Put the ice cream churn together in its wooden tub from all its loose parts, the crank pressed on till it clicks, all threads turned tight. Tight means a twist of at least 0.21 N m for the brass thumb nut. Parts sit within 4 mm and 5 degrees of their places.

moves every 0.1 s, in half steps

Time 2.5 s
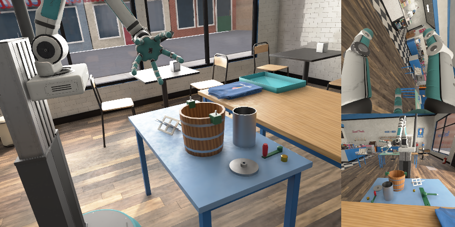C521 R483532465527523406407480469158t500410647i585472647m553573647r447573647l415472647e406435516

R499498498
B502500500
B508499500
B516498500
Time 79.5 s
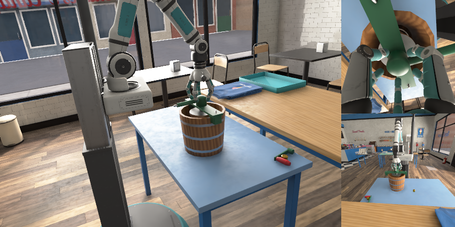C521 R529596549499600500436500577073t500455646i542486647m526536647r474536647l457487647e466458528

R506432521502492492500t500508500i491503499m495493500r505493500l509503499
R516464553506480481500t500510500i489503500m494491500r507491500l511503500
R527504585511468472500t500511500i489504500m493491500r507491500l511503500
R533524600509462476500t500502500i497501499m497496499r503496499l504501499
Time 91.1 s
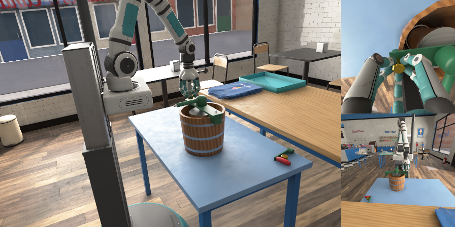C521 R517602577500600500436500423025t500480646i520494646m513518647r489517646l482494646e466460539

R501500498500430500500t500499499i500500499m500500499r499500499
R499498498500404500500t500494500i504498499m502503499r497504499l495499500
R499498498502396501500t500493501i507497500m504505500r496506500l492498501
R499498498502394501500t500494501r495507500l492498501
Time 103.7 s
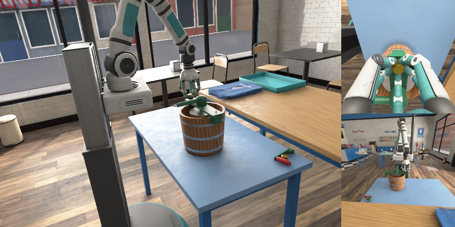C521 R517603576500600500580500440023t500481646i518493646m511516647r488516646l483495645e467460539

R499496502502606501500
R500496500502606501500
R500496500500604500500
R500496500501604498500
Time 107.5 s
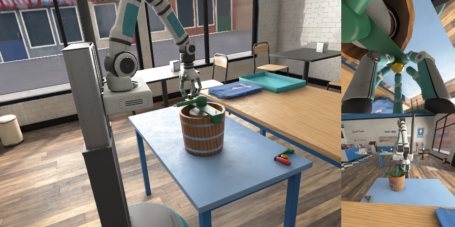C521 R517602577499600500462500593040t500472646i527491646m517523647r484523646l474492647e466460539

R499498498500396500500
R499498498500396500500
R499500498500396500500
R499500498500394500500
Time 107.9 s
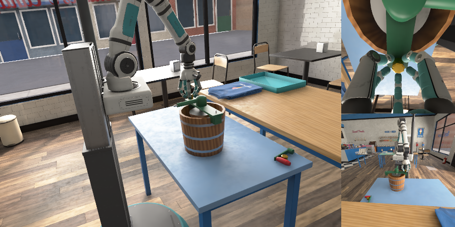C521 R517603577499600499408500538040t500472646i527491646m517523647r484523646l474492647e467460539

R499498498500394500500
R499498498502396501500
R499498498502398501500m499499500l501500500
R499500498501430498500t500503500i496501500m497496500r502497500l504501500
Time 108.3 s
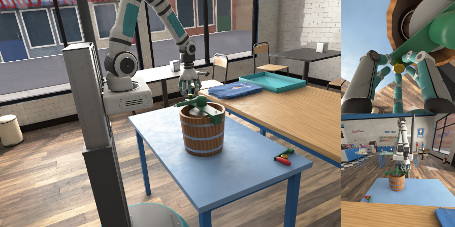C521 R517603577500600500407499464040t500472646i527491646m516523647r484523646l474492647e467460539

R499502498t500504500r502496500l505502500
R499500498500496500500i496501500m497496500r503496500l505502500
R499500498500502500500t500504501i496502500m497495500r503496500l505502500
R499498498500536500500t500504501i496502500m497496500r503496500l504501500
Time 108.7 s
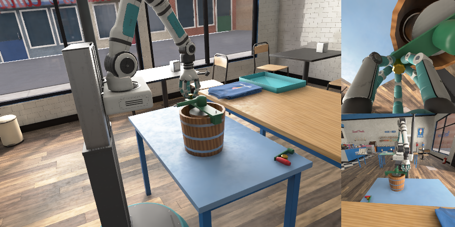C521 R517603577500600499407500463029t500477647i522493647m513518647r487518647l480494647e467460539

R499498498500578500500t500504500i496502500m499499500
R499498498500600500500t500503498i495501498m496495497r503496498l506502497
R499498498500604500500t500509494i486504492m490487491r508488492l514505491
R499498498500606500500t500512492i481508487m487483487r511484488l519506487
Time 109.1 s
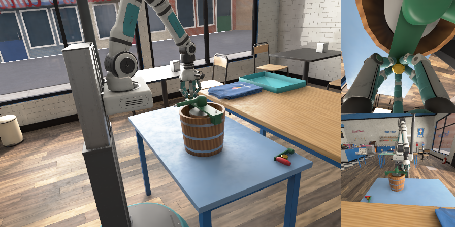C521 R517603576499600499406500535022t500481645i519492646m512515646r489515645l483495646e467460539

R498498499500606500500t500512493r511485489l519505488
R498496499500604500500t500516490i477511483m484479483r514481484l525507483
R498496499501604498500t500519489i473513480m482476480r517478481l528508480
R498496499501606498500t500520487i471513478m481475478r518477479l530508478
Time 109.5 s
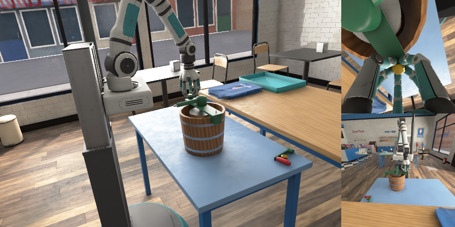C521 R517603576500600500459500591021t500481645i518492645m511515645r489514644l483495645e467460539

R496494499500606500500i471514477m481475477r518477479l530508477
R498494499502604501500i472514478m481475478
R498494499502604501500
R498494499500606500500t500521487i471515477m481474477r519477478l532508476
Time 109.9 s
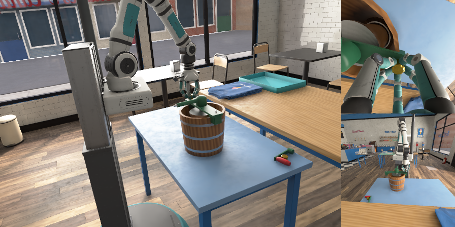C521 R517604576500600500537500593020t500481644i518492645m511515645r489514644l483495645e467460539

R498494501500606500500
R498494501500604500500
R498494501500604500500t500520487l532507476
R498494501500604500500
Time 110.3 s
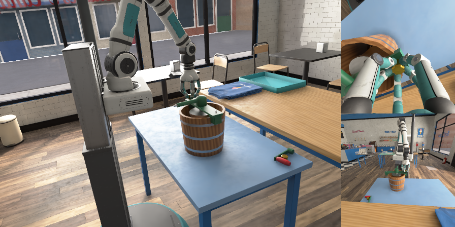C521 R517604576500600500592500539020t500482644i518493645m511515645r488514644l483495645e467460539

R498494501501606498500
R498494501501606498500
R498494501502604501500
R498494501502604501500i472515477r520477478
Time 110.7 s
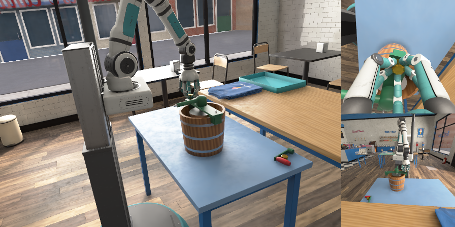C521 R517604576500600500593500462020t500482644i518493645m510515645r488514644l483495645e467460539

R499494502500606500500
R499494502500606500500
R499494502501604498500
R499494502501604498500i471516476m482473476l533506475
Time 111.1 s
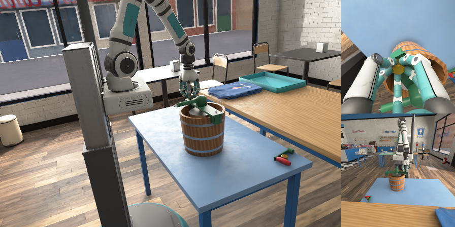C521 R517604576500600499538499407021t500482644i518493645m511515645r488514645l483495645e467460539

R499494502501604498500
R500494500502606501500
R500494500502606501500
R500492500500604500500
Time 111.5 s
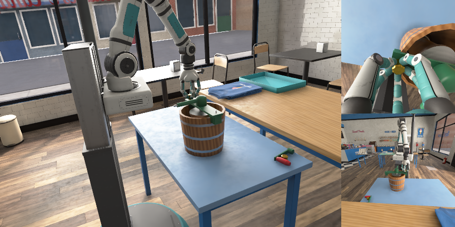C521 R517604576500600500460500408021t500482644i518493645m511515645r489514644l483495645e467460539

R500492500501584498500
R500494500501544498500t500519488i471516475m482472475r521477477
hold
hold
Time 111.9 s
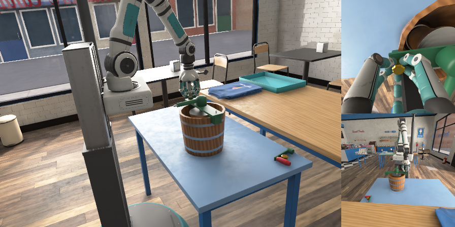C521 R517604576500600499435500424021t500482644i518493645m511515645r489514644l483495645e467460540

R500492500t500516491i474512481m484477482r517481483l527505482
Rt500506497i490506494m493490494r507492495l511502494
Rt500499500i500501500m500499500r500500501l500500501
R500492500500492500500i501500500m501500500r500501500l499500500
R500492500500456500500m500500499r500500499
R499496498502416501500t500499500i500500499m500500499r500500499l500500499
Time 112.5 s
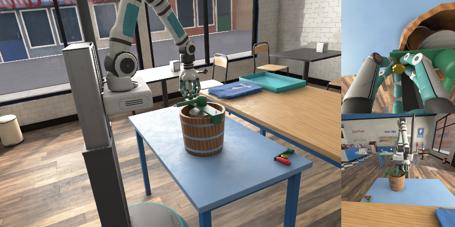C521 R517603577500600499446499416026t500480645i520493646m513518647r487516646l482495646e467460539

R499498498502398501500t500497499i502499499m501500498r500501498l498499499
R499498498501394498500t500496500i504499500m502501499r499503499l496498500
R501498498501394498500i503499500m502501499
R499498498500396500500t500499500
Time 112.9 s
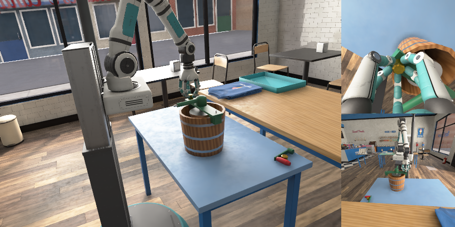C521 R517603577501600500522500402031t500477644i523492645m514519645r486518645l479493645e466460539

R499498498500396500500l499500500
R499498498500394500500
R499498498500394500500t500499501i501500501m501502501r500501501l498499501
R499498498500396500500t500497502i502500501r499502501l497499501
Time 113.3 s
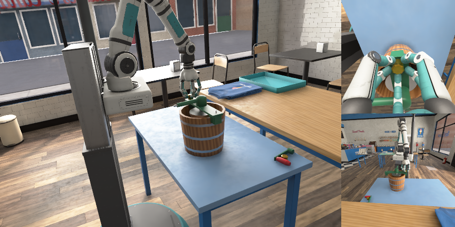C521 R517603577501600500585500447032t500476644i523492645m515520645r485519645l478493646e466460539

R499498498500396500500m501502501
R499498498500396500500t500498501i502500501m501502501r499502501l497499501
R499498498500396500500t500498501r499502501
R499498498500394500500
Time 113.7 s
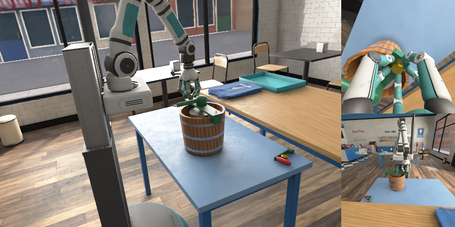C521 R517603577500600501597500523037t500474646i525492646m516522646r484521646l475492647e466460539

R499498498500394500500i501500500
R499498498500396500500t500499500
R499498498500396500500
R499500498500394500500
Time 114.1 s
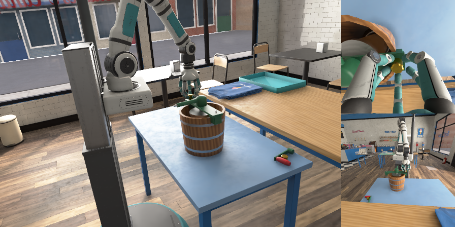C521 R517603577500600500552500585039t500472647i526492647m516522647r484522646l474492647e467460539

R499500498500394500500
R499498498500396500500
R499498498500396500500
R499498498501396498500
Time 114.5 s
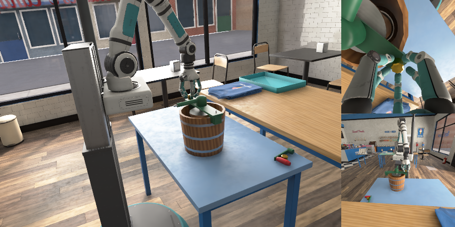C521 R517603577499600500475500597039t500472647i526492647m516522647r484522646l474492647e467460539

R499498498501396498500
R499498498500394500500
R499498498500394500500
R499498498500396500500
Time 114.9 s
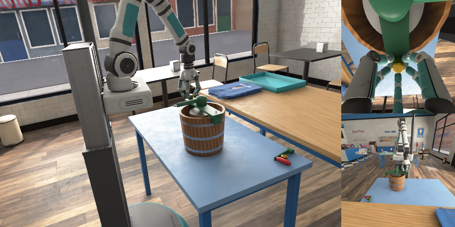C521 R517603577500600500413500550039t500472647i526492647m516522647r484522646l474492647e467460539

R499498498500396500500
R499498498500396500500
R499498498500396500500m500499500l501500500
R499500498500422500500t500504500i497501500m498497500r502497500l504501500
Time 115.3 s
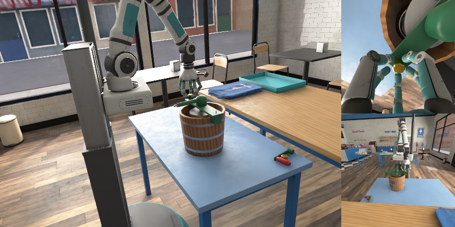C521 R517603577500600499403500474039t500472647i526492647m516522647r484522646l474492647e467460539

R499502498502464501500t500507500i493502500m496494500r504495500l508502500
Rt500510500i490503500m494492500r506492500l510503500
Rt500511500i489503500m494491500r507491500l506502500
R499498498500530500500t500505500i495502500m498498500r503496500l506502500
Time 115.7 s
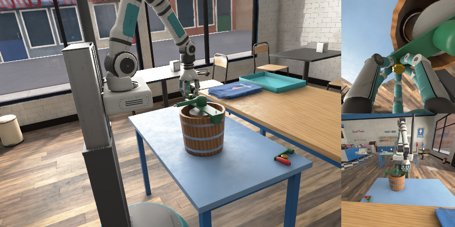C521 R517603577500600500409500459025t500480647i520493648m512517648r488517647l482494647e467460539

R499500498500572500500t500507496i490504494m493490494r506492494l511504494
R498502499500598500500t500519487i474509481m483477480r516478481l526508481
R496500499500606500500t500527480i464513469m477469469r522469470l536511469
R497498497500606500500t500527481i464514469m476469469r521470471
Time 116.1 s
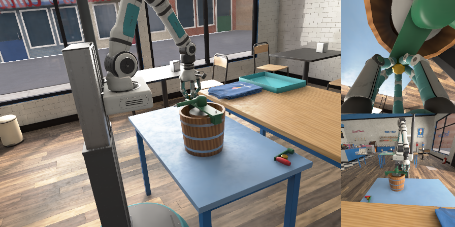C521 R517604577500600500403500522021t500482646i518492646m512515647r490515646l484496646e467460539

R497496497500606500500t500529478i462516465m474468465r522468467l538510466
R496496499500606500500t500529478m474467464r523468466l539509465
R496496499500606500500i462517465
R496496499500606500500m473467464r523468467
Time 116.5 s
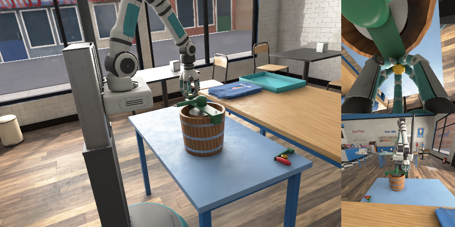C521 R517604576500600500448500586020t500482646i517492646m512514646r489514645l484496646e467460539

R496496499500606500500
R496496501500606500500
R496496501502606501500i462518465l540508465
R496496501502606501500
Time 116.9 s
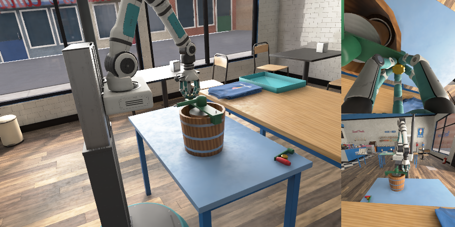C521 R517604576500600500525500597020t500482646i517492646m511515646r489514645l484495646e467460539

R498494501500606500500
R498494501500606500500
R498494501500606500500
R498494501502604501500i463518465m474467464r525469467
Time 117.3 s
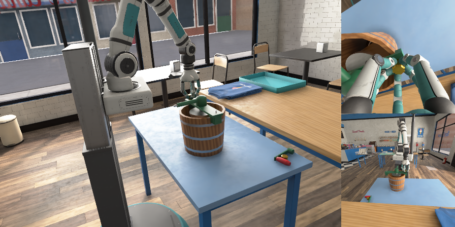C521 R517604576500600500587500549020t500482646i517493646m511515646r489514645l484495646e467460539

R497494503502602501500
R499494502500602500500
R499494502500600500500
R499494502501582498500
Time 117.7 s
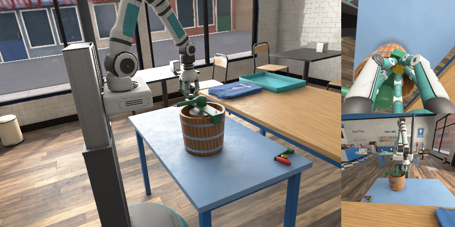C521 R517604576500600500597500475020t500482645i517493646m511515646r489514645l484495646e467460539

R499494502501542498500i463519465l540507465
R499494502502512501500
hold
hold
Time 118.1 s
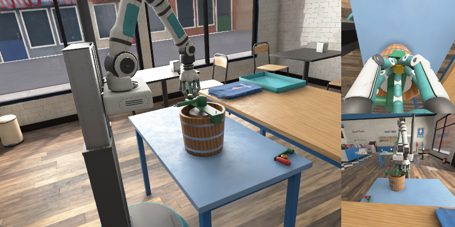C521 R517604576500600500590500457020t500482645i517493646m511515646r488514646l484495646e467460539

R499494502501538498500
R499494502501576498500
R501494502500590500500i463519464l540506465
R501494502502586501500
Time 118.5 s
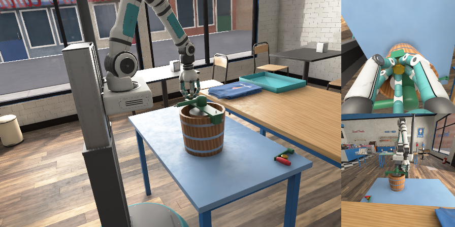C521 R517604576500600499563499422020t500483645i517492646m513514646r490515645l484496646e467460539

R502494501502556501500i463521464l541503465
R502494501
Rt500528479i464522464m471468463
hold
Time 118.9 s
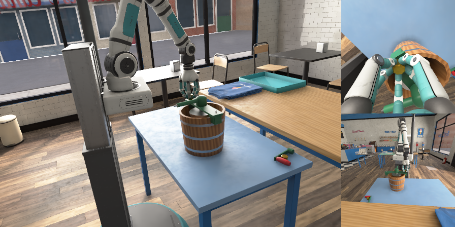C521 R517604576500600500542500409020t500483645i517492646m513514646r490515645l484496646e467460539

R502494501501506498500
R502494501501530498500i464523463l541502465
R502494501502550501500
R502494501502540501500m470469463r522467467l541501466
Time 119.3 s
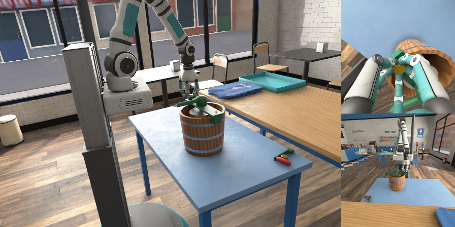C521 R517604576500600500524500403020t500483645i517491646m514514646r491516645l484497646e467460539

hold
Rt500528480i465526463m468470463r519465467l542498465
Ri465527463m468471463l542497466
R502494501501508498500
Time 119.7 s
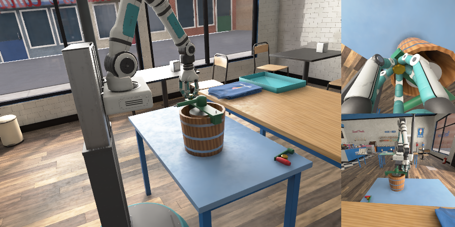C521 R517604576500600500518500402020t500483645i517491646m514513646r492516645l484497646e467460539

R502494501501532498500i465527463m467471462l542496465
R502494501502552501500
R502494499502540501500i465528462r518465466l542494465
hold
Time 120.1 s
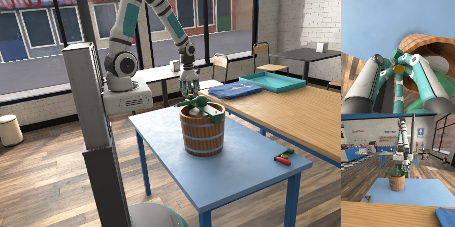C521 R517604576500600500494500400020t500483645i516490646m515513646r493516645l484498646e467460539

Ri466530462m465472462r517464467l543492465
hold
Rt501521486i469526470m471474471r516472477l537497473
Rt500508496i488507493m489491493r505489494l513500494
R502492499500506500500t500499500i500500501m500500501r500500501l500500501
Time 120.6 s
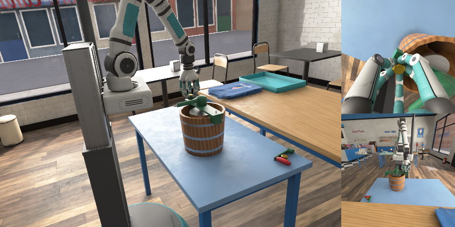C521 R517604576500600500493500400022t500482645i517489646m516513647r493517646l483499646e467460539

Ri501500500m500501500r499500500l500499500
Rt500500499r499500499l500498499
Rt500500499i501501499m500501499l501498498
Rt500498499i503501499m501502499r499501498l499498498
Rt500493500i508501499m503507499r495504499l493495499
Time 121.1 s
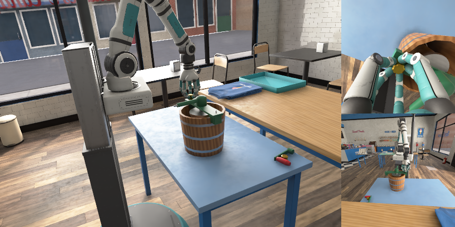C521 R517603576500600500491500400026t500480645i518488646m517515647r491519646l480498646e467460539

Rt500489501i510501500m502509500r492507500l490492500
Rt500492501i508501501r492506501l490492500
Rt500496501m500505501r495503502l495496501
R497496497r498500501l499499501
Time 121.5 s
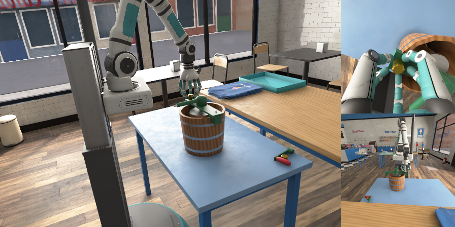C521 R517603577500600500491500400043t500470646i527490646m518523646r483525646l470490646e467460539

R497478497i501501500
R501456496t500497500i503500500m501503500r499501500l499500500
R513440485500502500500t500494500i506499500m503505500r497504500l495499500
R530438469499506502500t500492500i508498500m504507500r495506500l493498500
